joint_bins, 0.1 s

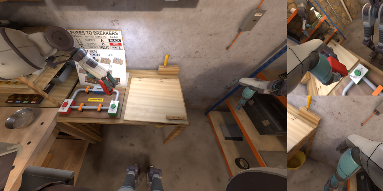R joints 9 115 -27 127 52 -26 64, 498 -485 1062, 0 0 -100, 100 1 0, 119, tips 21 -14 152, 30 130 154, 6 130 155. L joints 88 76 -78 124 116 -67 -65, 461 254 1117, 11 -3 -99, 25 97 0, 36, tips 20 -30 153, 34 -84 154, 9 -89 154. Torso joints 551. Base. Head 6 54. Camera 123 7 1521, 58 6 -81, 10 -100 0

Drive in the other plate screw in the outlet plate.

129 128 127 129 127 128 129 255 128 128 128 128 128 128 128 128 128 128 129 128 129 128 128 128 44 128 128 128 128 128 128 128 128 128 128 128 128 128 128 128
